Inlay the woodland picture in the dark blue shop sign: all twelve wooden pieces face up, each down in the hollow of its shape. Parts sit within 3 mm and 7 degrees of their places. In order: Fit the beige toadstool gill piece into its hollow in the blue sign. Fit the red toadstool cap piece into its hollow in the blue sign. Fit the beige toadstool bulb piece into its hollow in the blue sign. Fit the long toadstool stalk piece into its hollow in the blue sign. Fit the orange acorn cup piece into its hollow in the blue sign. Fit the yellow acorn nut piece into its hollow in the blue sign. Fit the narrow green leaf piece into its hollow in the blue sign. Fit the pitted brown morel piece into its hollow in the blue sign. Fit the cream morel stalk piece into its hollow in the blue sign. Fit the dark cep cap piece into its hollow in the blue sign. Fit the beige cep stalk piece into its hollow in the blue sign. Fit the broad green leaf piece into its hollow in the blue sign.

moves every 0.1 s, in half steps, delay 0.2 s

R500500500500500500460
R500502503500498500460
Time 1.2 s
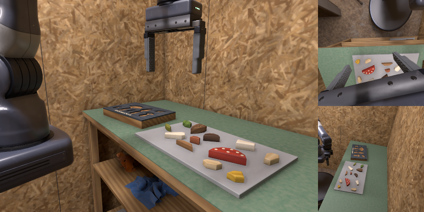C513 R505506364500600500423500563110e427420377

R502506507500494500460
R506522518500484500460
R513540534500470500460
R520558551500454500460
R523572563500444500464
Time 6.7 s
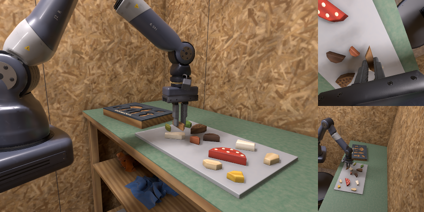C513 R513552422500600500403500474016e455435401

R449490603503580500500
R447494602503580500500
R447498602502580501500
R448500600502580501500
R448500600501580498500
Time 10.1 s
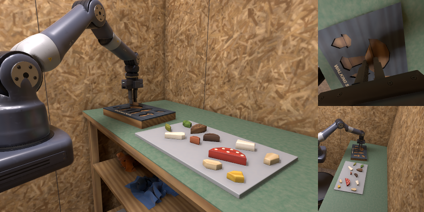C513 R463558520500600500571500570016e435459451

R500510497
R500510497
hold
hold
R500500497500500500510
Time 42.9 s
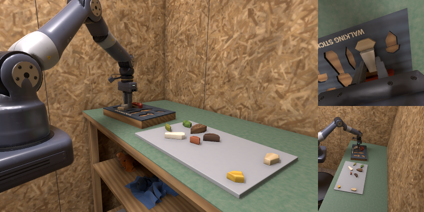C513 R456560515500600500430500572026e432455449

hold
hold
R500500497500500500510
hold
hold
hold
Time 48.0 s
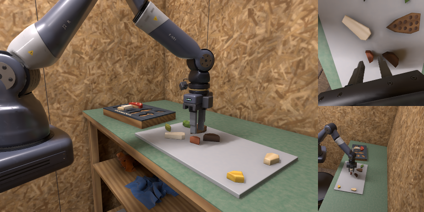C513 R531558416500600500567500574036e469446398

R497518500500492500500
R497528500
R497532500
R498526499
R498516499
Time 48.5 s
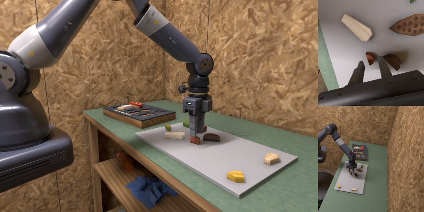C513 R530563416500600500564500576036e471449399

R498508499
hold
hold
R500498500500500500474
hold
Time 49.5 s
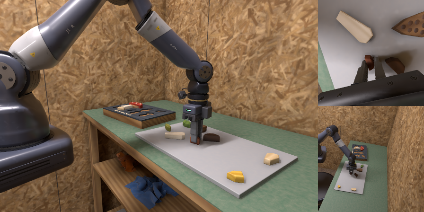C513 R530567416500600500564500576017e472450399

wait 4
R497490500
R497478500
R495458503
R490442512
R473440532
R454450555500502500500
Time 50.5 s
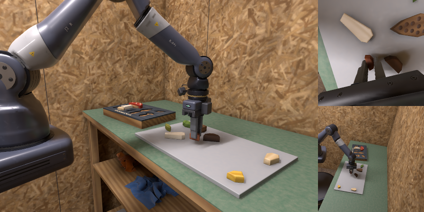C513 R530560417500600500564500576017e468445399

R432466582
R420478600502502501500
R415488606502504501500
R412494609
R412496609500502500500
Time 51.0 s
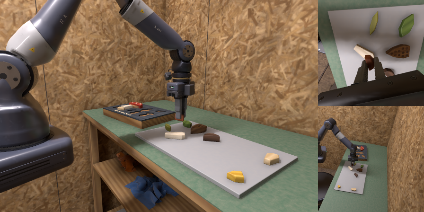C513 R513550438500600500566500575017e455438408

R411498611500502500500
R414500608502504501500
R414500608
R412500609502502501500
R412500609502504501500
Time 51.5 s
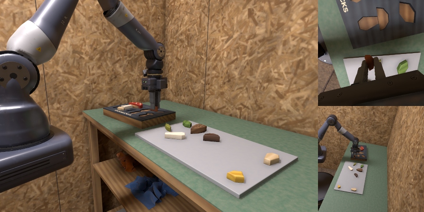C513 R489550468500600500568500573017e444438422

R414498610
R414498608502502501500
R414500608500502500500
R414502608500504500500
R419506601
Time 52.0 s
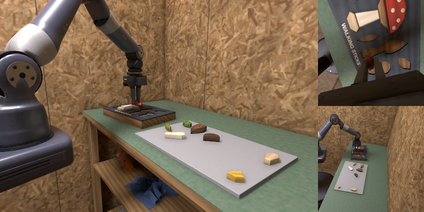C513 R465549498499600499570501572017e433444438

R425508594503502500500
R443510569
R464510543502502501500
R483508520
R496504505
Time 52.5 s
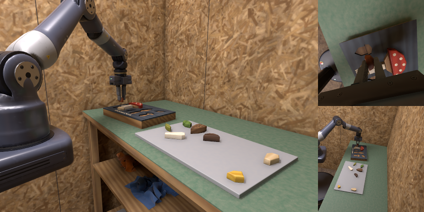C513 R445552522500600499571500570017e425455451

R500500497
hold
hold
R501498498
hold
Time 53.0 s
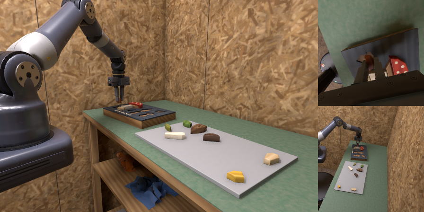C513 R444553524499600500572501570017e425456452

R501504496
R499508494
R499518494
R501524496
R501522496
R500516497
R500512497
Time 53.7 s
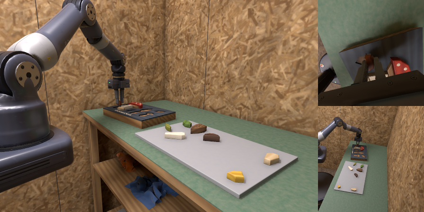C513 R444558524499600500572501570017e425458453

R500508497
R500504497
hold
hold
R500500497500500500510
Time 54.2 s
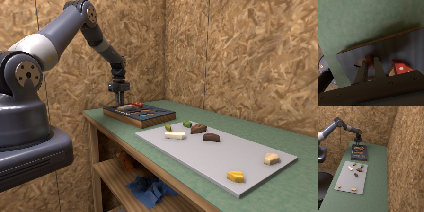C513 R444560524500600500572500570017e426459454

R500500497500500500508
hold
hold
hold
hold
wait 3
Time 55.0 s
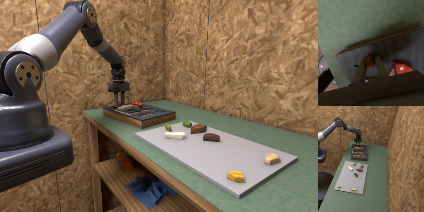C513 R444561524500600500572501570025e426459454

hold
hold
hold
R501496496
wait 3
R501492498
R501482496
R504466493
R508454484500498500516
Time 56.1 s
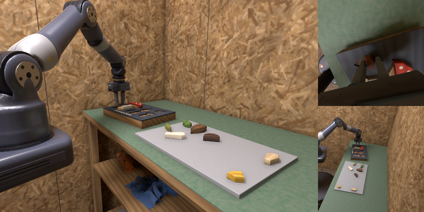C513 R444559523500600500572500570025e425458453

R525454461500496500500
R540466432500494500500
R558480405500490500500
R569492386500488500500
R575498378500486500500
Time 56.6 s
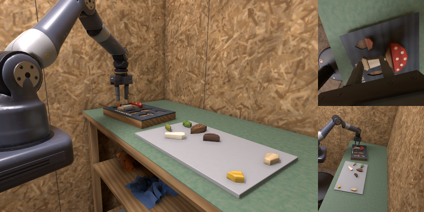C513 R453550510500600500568500573041e429446442

R575498375500486500500
R577498372500488500500
R576498374500488500500
R578498375498486499500
R578498375498486499500
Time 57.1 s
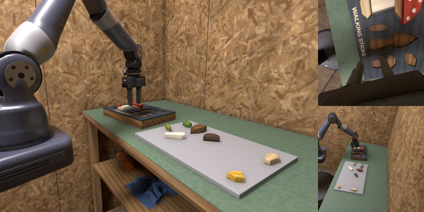C513 R474550476499600501559500581041e437436424

R576500376498486499500
R575500375498486499500
R577498372498486499500
R578498375498488499500
R578500378498488499500
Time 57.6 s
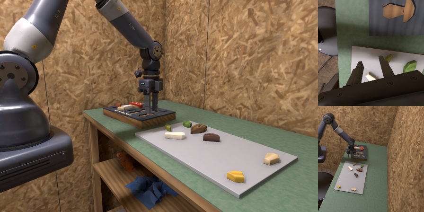C513 R495550442500600501547499588041e446432407

R578500375498486499500
R578500375497486500500
R578500375497488500500
R576500376500488500500
R576500376500486500500
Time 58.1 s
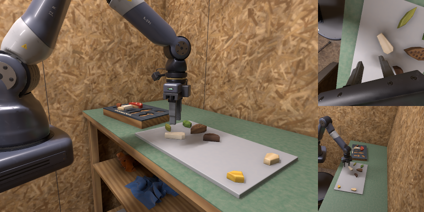C513 R516550408500600501536500593041e456434392

R578500375498486499500
R578504378498488499500
R575514381498488499500
R565524393498488499500
R548528420498490499500
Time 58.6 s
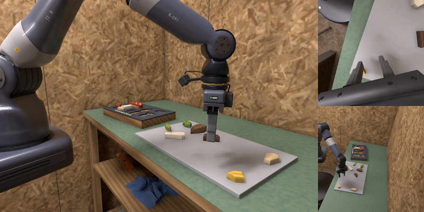C513 R537551374500600501524499597041e469444377

R532530449498494499500
R516524474
R506516492
R500506500
hold
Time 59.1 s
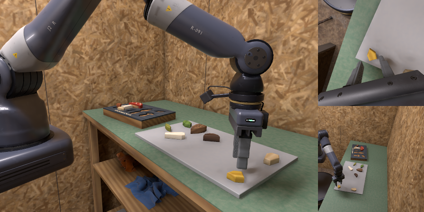C513 R545558361500600501519499598041e476453370

hold
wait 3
R497500503
hold
hold
hold
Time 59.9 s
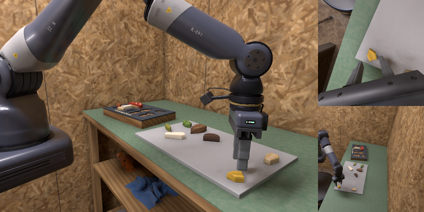C513 R545558362500600501519499598041e476452370

R497508503
R497518503500498500500
R497530503
R499534502
R499528502
R500518500
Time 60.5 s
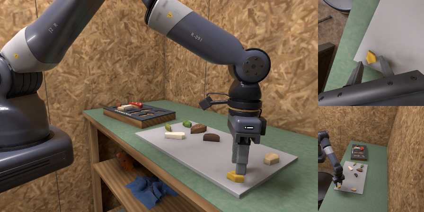C513 R545564362500600501518500598041e478455370

hold
R498500499
R497498500500500500475
hold
hold
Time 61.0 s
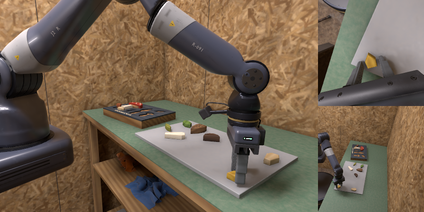C513 R545567362500600500518500598041e479457370

hold
hold
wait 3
R500492500
R499480502
R496462505
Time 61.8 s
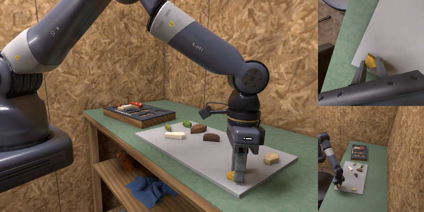C513 R545567362500600501518500598025e479456370

R490448512500498500500
R475450536500494500500
R458462564500490500500
R438474591500484500500
R425484609500480500500
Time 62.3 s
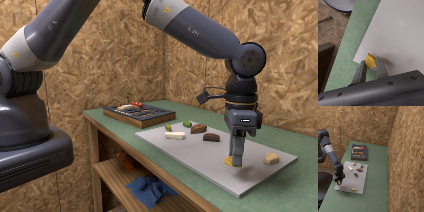C513 R542556368500600500515500599025e472447375

R420490618500480500500
R420492618502480501500
R419490620502478501500
R419490620502480501500
R419490620502480501500
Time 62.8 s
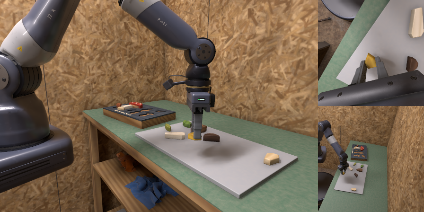C513 R521553398500600500497500600025e459436390

R420490621502478501500
R420492621502478501500
R422492620502480501500
R420494621502480501500
R422496620502480501500
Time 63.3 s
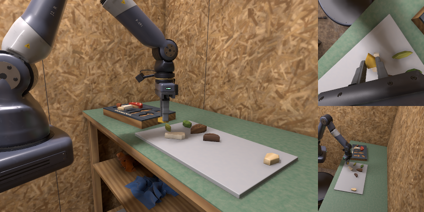C513 R498550431500600500477500597025e446431404

R420498621502480501500
R419500623502480501500
R420500621502478501500
R419500623503478500500
R420500621503480500500
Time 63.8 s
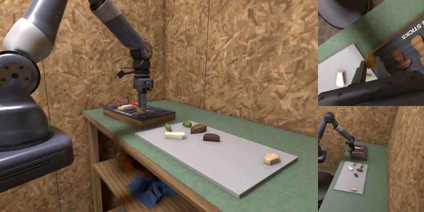C513 R476550464499600500458500591025e437433420

R422500620500480500500
R421500624500480500500
R420500621502480501500
R424504614502480501500
R432510604502482501500
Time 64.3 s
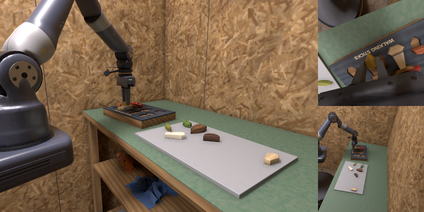C513 R454550497500600499441501581025e428441437

R449512577502486501500
R466512550502490501500
R485508524
R496506507
hold
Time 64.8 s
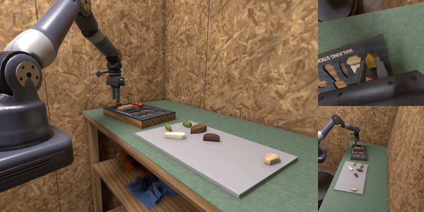C513 R439553519499600500431500572025e422451449

hold
hold
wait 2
R502496494
hold
R501498496
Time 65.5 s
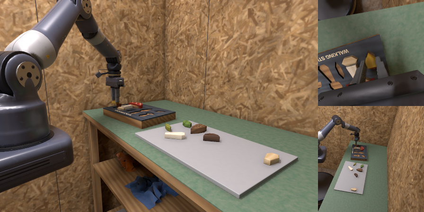C513 R439553519499600500431500572025e423452449

hold
hold
R501502498
R503508500
R501518498
R500524497
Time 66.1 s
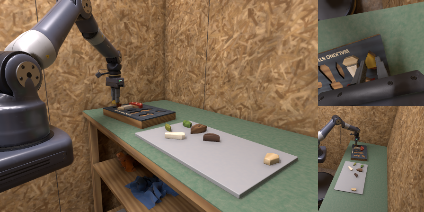C513 R439554519499600500431500572025e423452449

R500522497
R501516498
R501512498
R500508497
R501506496
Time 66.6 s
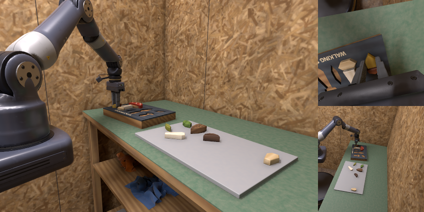C513 R439560520499600500431500572025e423455451

hold
hold
R501500496500500500510
R501500496500500500509
R500498497
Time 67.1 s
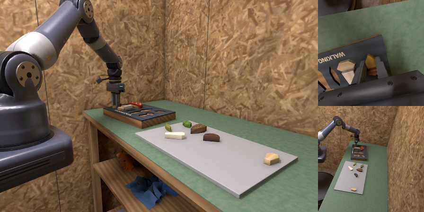C513 R439561519499600500431499572031e424455452

hold
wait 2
R500490497
R501480498
R505464494500498500500
R511452486501496498497
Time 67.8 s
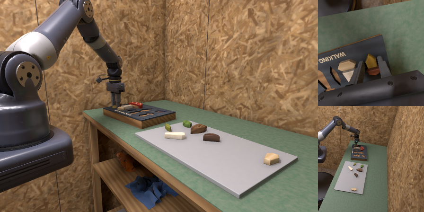C513 R439559519499600500431500572034e423454451

R531454466501486498500
R554464444500476500500
R579480420499466502500
R595492404500458500500
R601498397500456500500
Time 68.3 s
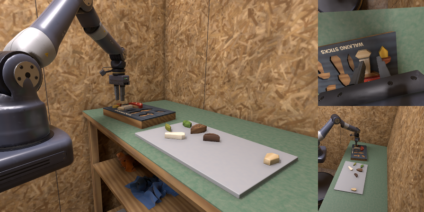C513 R451550508499600500419499559031e428445441

R605498392498454499500
R604498394498454499500
R606498393498454499500
R605500395498452499500
R602504395501452498500
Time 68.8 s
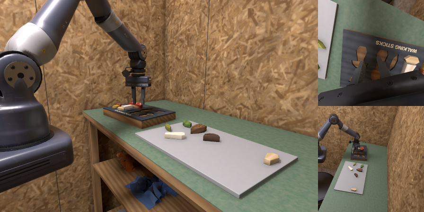C513 R480550480499600500402499519031e441439427

R597514399500456500500
R589522408498460499500
R569528432498470499500
R544530456500480497500
R521526478500490497500
